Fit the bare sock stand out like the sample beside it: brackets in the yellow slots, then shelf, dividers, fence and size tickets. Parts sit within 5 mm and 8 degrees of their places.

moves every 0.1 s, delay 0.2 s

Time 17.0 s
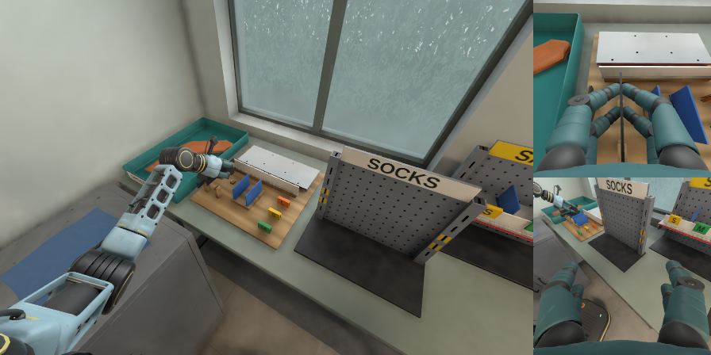C544 R601589241476548585597505525112t519434631i519566631m481566631r481434631e555605172 L461630393544567560583497444000t519505630i519492631m481494630r481506630e419606286 E511544

L526468464500500501500
L533466458
L538468455500500501500e500508490
L543473453
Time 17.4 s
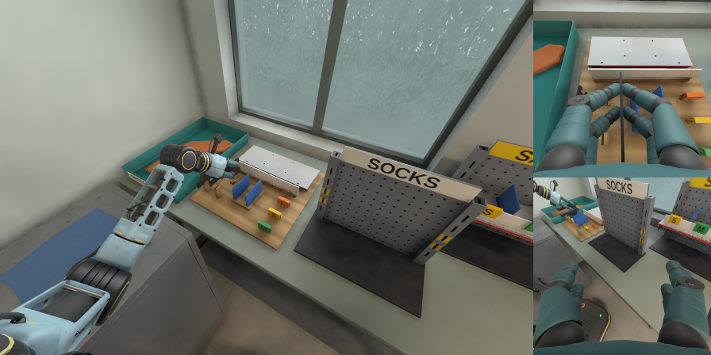C544 R601589241476548585597505525112t519434631i519566631m481566631r481434631e555605173 L469620382542567561583498444000t519505630i519492631m481494630r481506630e418609282 E511544

L546479452500500501500
L549486453
L551492454
L553499455500500500500
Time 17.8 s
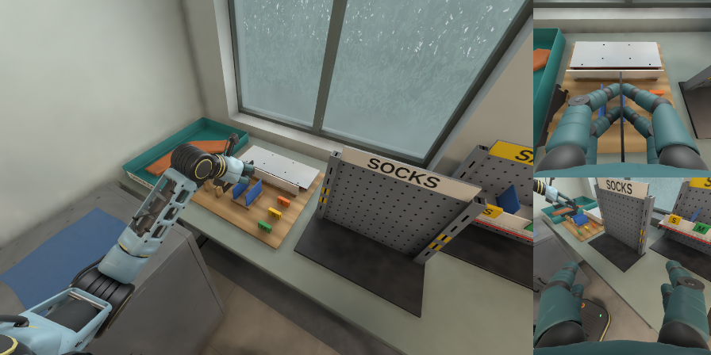C544 R601589241476548585597505525112t519434631i519566631m481566631r481434631e555605173 L484613366541568561583499445000t519505630i519492631m481494630r481506630e421612279 E511544

L554504457500499501500
L554508458e529509492
L554511459e530508492
L554512461e531507492
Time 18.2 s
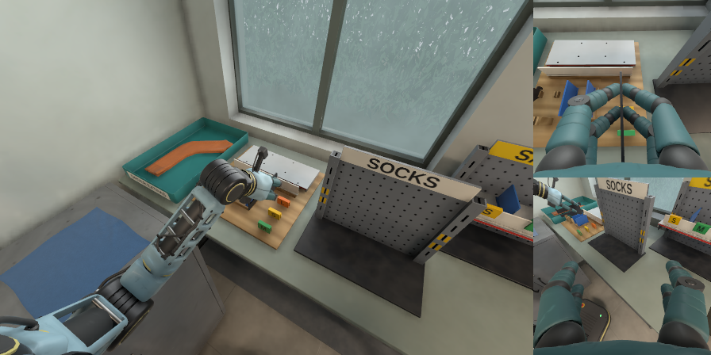C544 R601589241476548585597505525112t519434631i519566631m481566631r481434631e555605173 L503613351540568562584500446000t519505630i519492631m481494630r481506630e431616276 E511544

L553513465499500501500e534505493
L551513480e535500498
L547513497e534495504
L536512511
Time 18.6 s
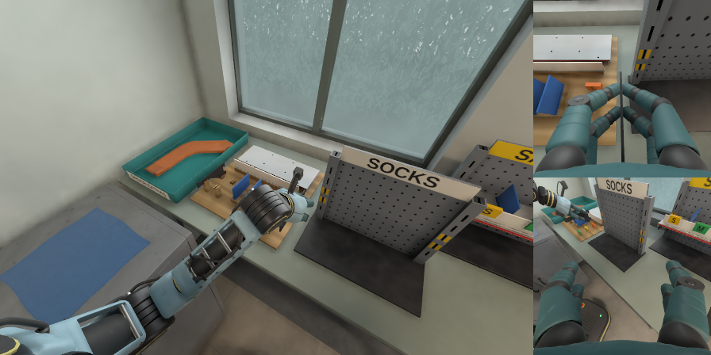C544 R601589241476548585597505525112t519434631i519566631m481566631r481434631e555605173 L522618340539569562584501446000t519505630i519492631m481494630r481506630e442618274 E511544

L523509517
L511505513
L503501507
hold
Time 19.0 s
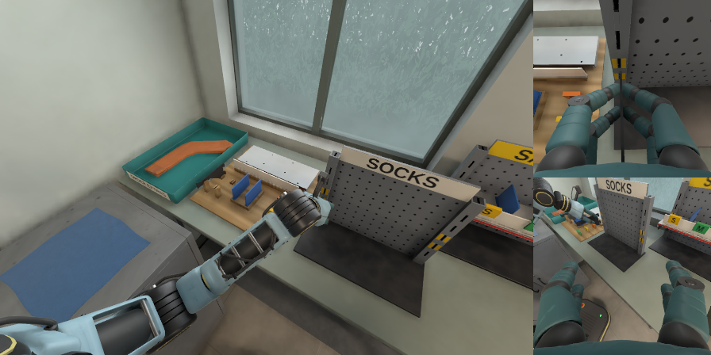C544 R601589241476548585597505525112t519434631i519566631m481566631r481434631e554605173 L532622344538569561584501446000t519505630i519492631m481494630r481506630e450615276 E511544

hold
hold
hold
Lt500480488m500531478r500470479
L498500500
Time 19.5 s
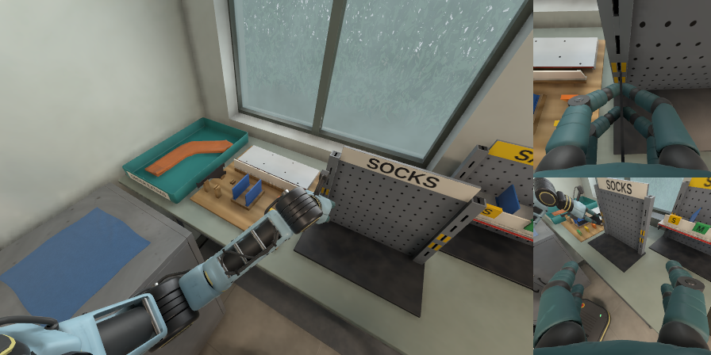C544 R601589241476548585597505525112t519434631i519566631m481566631r481434631e554605173 L532622345539569561584501446000t519505630i519492631m481494630r481506630e450615277 E511544

L497500501
hold
L498499500
L499499500501500500500
L499499499
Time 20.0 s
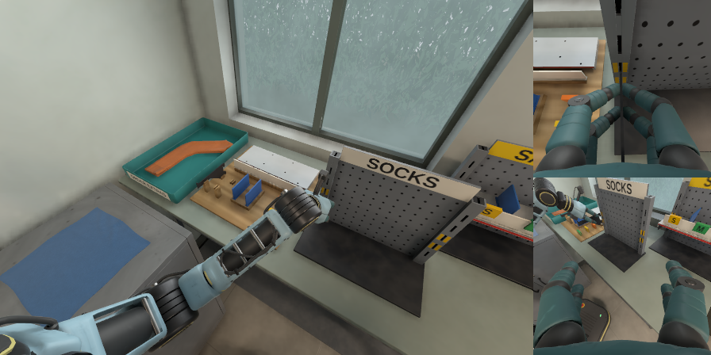C544 R601589241476548585597505525112t519434631i519566631m481566631r481434631e554605173 L532622345539569561584501446000t519505630i519492631m481494630r481506630e450615277 E511544

hold
L499499500
L500500503
L501500505
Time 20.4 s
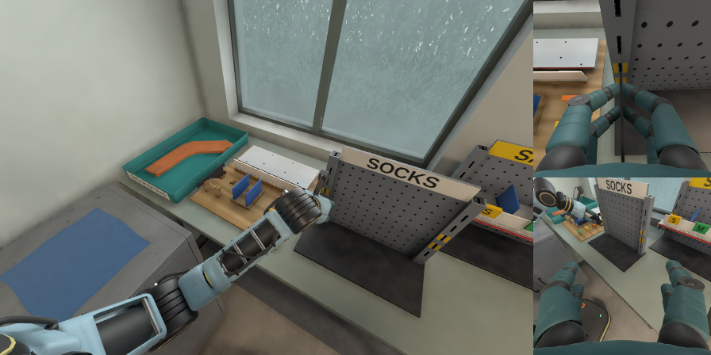C544 R601589241476548585597505525112t519434631i519566631m481566631r481434631e554605173 L532622345539568562584502446000t519505630i519492631m481494630r481506630e450615277 E511544

L502500505
L502499505
L502499504
L501499504
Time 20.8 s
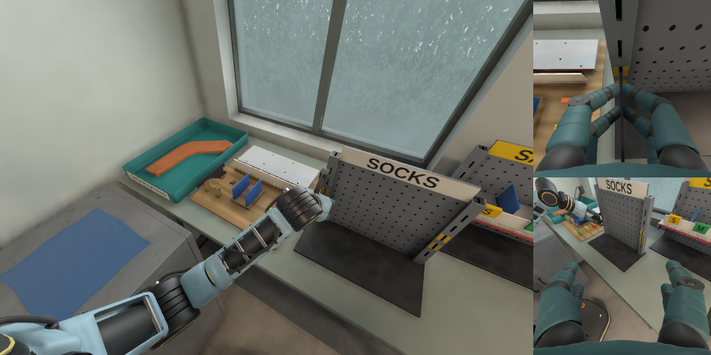C544 R601589241476548585597505525112t519434631i519566631m481566631r481434631e554605173 L533622347539568562584502446000t519505630i519492631m481494630r481506630e451614278 E511544

L501500504
L501500504
L501500504
L501500503
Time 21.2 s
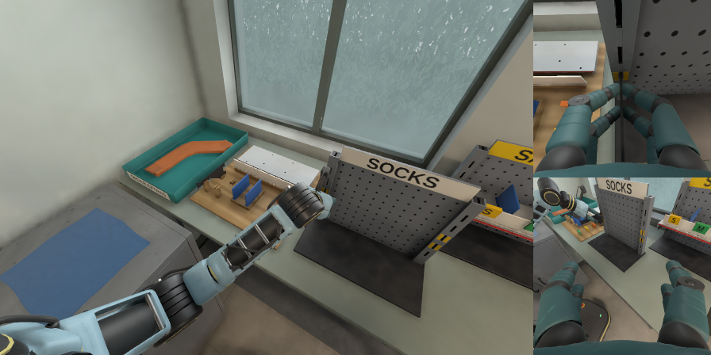C544 R601589241476548585597505525112t519434631i519566631m481566631r481434631e554605173 L534622349539569562584502446000t519505630i519492631m481494630r481506630e452614278 E511544

L500502501
L499504500
L499505499
L499506500
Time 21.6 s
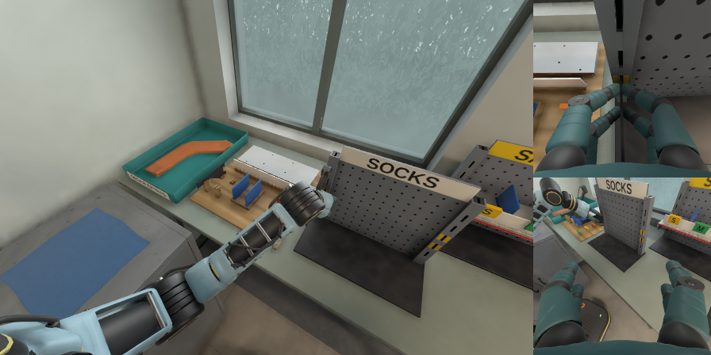C544 R601589241476548585597505525112t519434631i519566631m481566631r481434631e554605173 L535623350539568562584502446000t519505630i519492631m481494630r481506630e452614279 E511544

L499505500
L499504500
hold
hold
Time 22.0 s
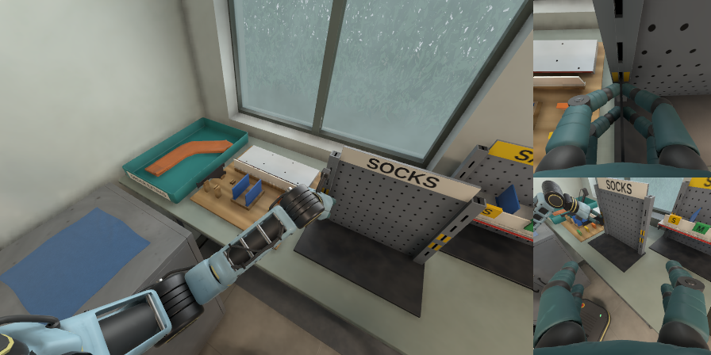C544 R601589241476547585597505525112t519434631i519566631m481566631r481434631e554605173 L535625350539568562584502446000t519505630i519492631m481494630r481506630e452614278 E511544

L499499500
hold
hold
hold
hold
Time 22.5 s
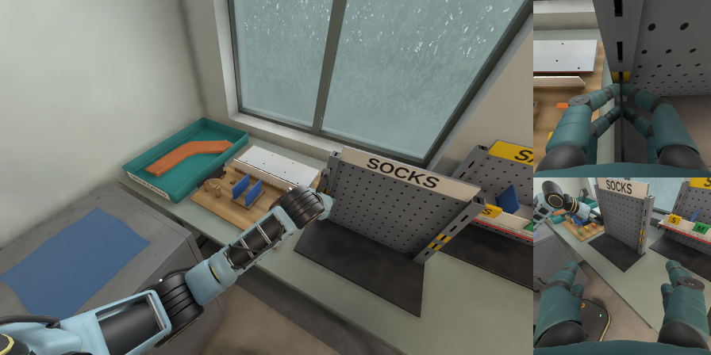C544 R601589241476547585597505525112t519434631i519566631m481566631r481434631e554605173 L535625350539568562584502446000t519505630i519492631m481494630r481506630e452614278 E511544

hold
Lt500486493i500524486m500523486r500477486
Lt500496498i500507497m500507497r500493497
Lt500501500i500499500m500499500r500501500
Lt500503500i500497500m500497500r500503500
L499500500t500506500i500495500m500495500r500505500
Lt500510500i500491500m500491500r500509500
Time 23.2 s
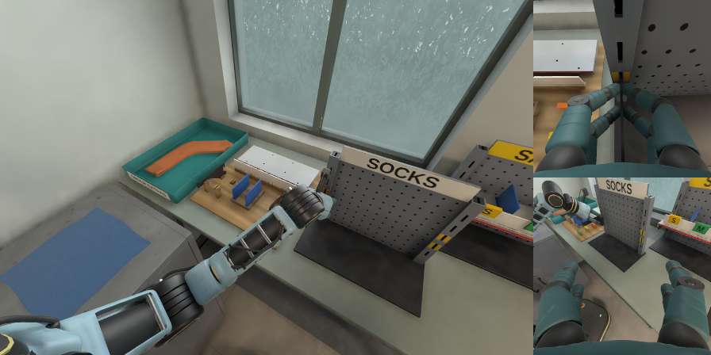C544 R601589241476547585597505525112t519434631i519566631m481566631r481434631e554605173 L535625350539568562584502446000t519507631i519490631m481492631r481508631e452614278 E511544

Lt500508500i500494500m500494500r500507500
Lt500504500i500497500r500504500
L498498498
L496490495i500501500
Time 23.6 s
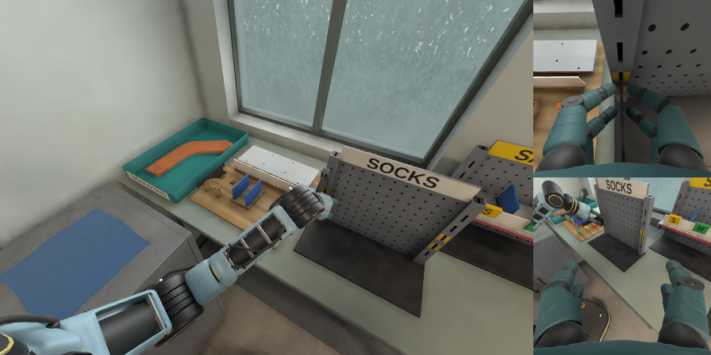C544 R601589241476548585597505525112t519434631i519566631m481566631r481434631e554605173 L535625350539568562584502446016t519516631i519483631m481484631r481516631e452614278 E511544

L493481491
L490468487
L484462487
L471463498
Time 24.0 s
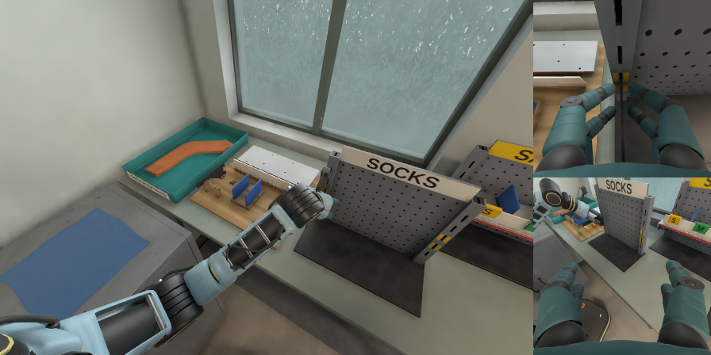C544 R601589241476548585597505525112t519434631i519566631m481566631r481434631e554605173 L534621348539568562584501446016t519516631i519484631m481484631r481516631e452614278 E511544

L457471512e480497510
L447480525500499500500e472497512
L443488532e468497510
L442496535e467497507
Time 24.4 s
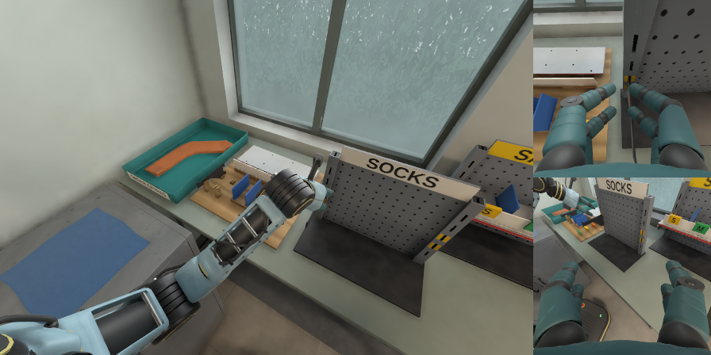C544 R601589241476547585597505525112t519434631i519566631m481566631r481434631e554605173 L523609348539568562584501446016t519516631i519484631m481484631r481516631e446613281 E511544

L443501535
L443506535
L443508535500500499500
L443510535
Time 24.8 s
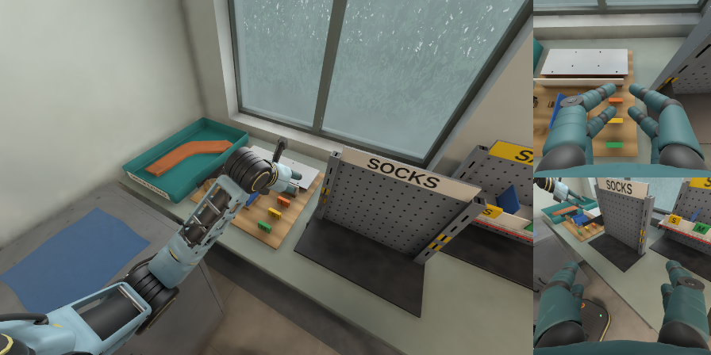C544 R601589241476547585597505525112t519434631i519566631m481566631r481434631e555605173 L504608360539568562584501446016t519516631i519484631m481484631r481516631e435613282 E511544

L444512534
L444514534501499500500
L444516534e474493501
L444516534501499500500
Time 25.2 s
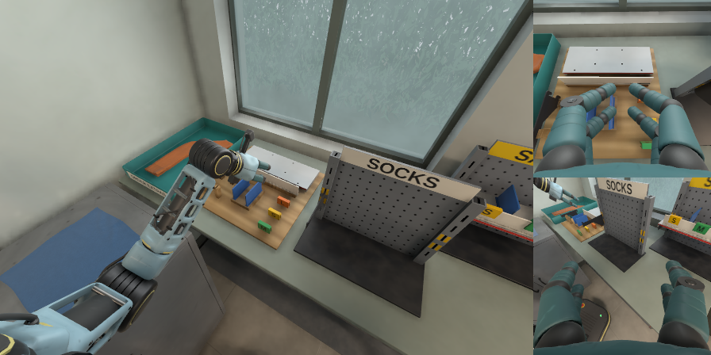C544 R601589241476547585597505525112t519434631i519566631m481566631r481434631e555605173 L485612373540568561584500446016t519516631i519484631m481484631r481516631e426611282 E511544

L445516533
L445516533
L447517533
L451520532
